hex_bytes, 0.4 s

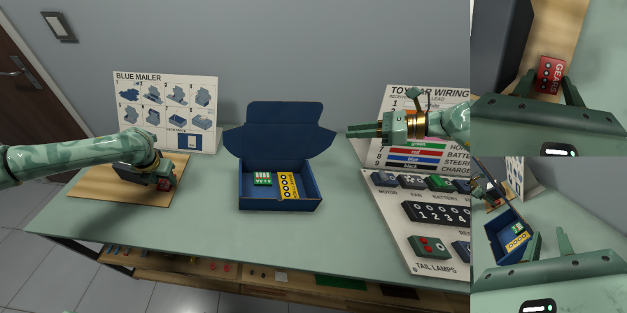R 359 329 430, -74 49 47, 54 1 84, 31. L -243 489 358, 3 98 20, 99 0 -13, 55. Base. Head 8 46. Camera 1319, 0 72 70, 100 0 0

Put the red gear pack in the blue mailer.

800800800800800800B837F980280580080080096B800800800800800
